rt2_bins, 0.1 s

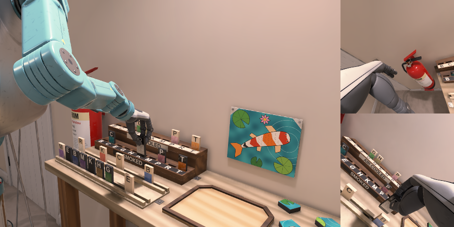R 181 -453 158, 16 -11 -98, 81 -56 19, 4, tips 15 36 124, 22 55 125, 4 55 125. L 409 -20 442, 0 0 -100, -100 0 0, 96, tips 15 12 123, 21 -106 124, 4 -106 125. Base. Camera -699 -619 489, 96 8 -26, 9 -100 3

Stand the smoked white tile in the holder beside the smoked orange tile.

0 140 114 126 128 129 128 255 128 128 128 128 128 128 128 128 128 128 128 128 128 128 128 0 128 128 128 128 128 128 128 128 128 128 128 128
